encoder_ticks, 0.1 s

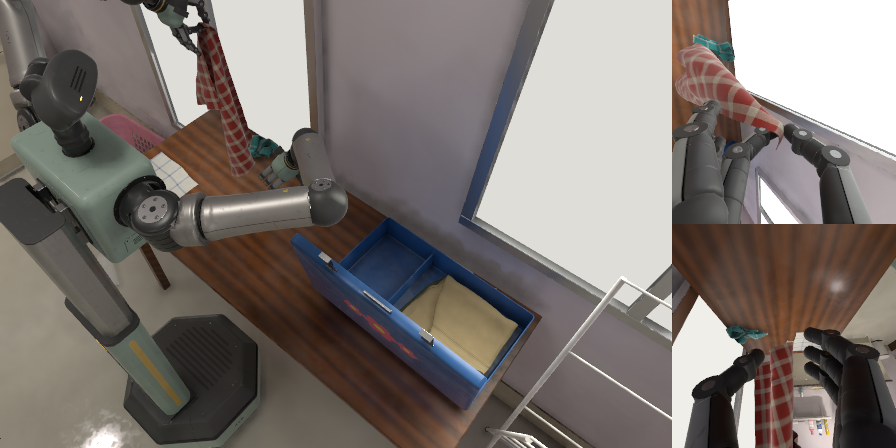R joints 103 51 -116 111 -42 19 -26, 502 -115 288, -1 57 -82, -100 -1 0, 45, tips 0 -32 145, 23 31 146, 0 31 146, -23 31 146. L joints 157 34 -106 115 -78 14 -9, 532 135 695, 71 -1 -70, 70 0 71, 0, tips 0 8 145, 23 -77 146, 0 -7 148, -23 -78 145. Torso joints 852. Base. Camera -182 -945 1452, 45 39 -80, 65 -76 0
3225,2630,733,3314,1567,2269,1755,45,0,-32,145,23,31,146,0,31,146,-23,31,146,3834,2430,842,3358,1159,2210,1942,0,0,8,145,23,-77,146,0,-7,148,-23,-78,145,852,0,0,2048

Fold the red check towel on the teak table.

3225,2625,734,3315,1566,2266,1760,45,0,-32,145,23,31,146,0,31,146,-23,31,146,3834,2439,841,3361,1159,2209,1939,0,0,-7,138,23,-77,146,0,17,135,-23,-78,145,852,0,-37,2048
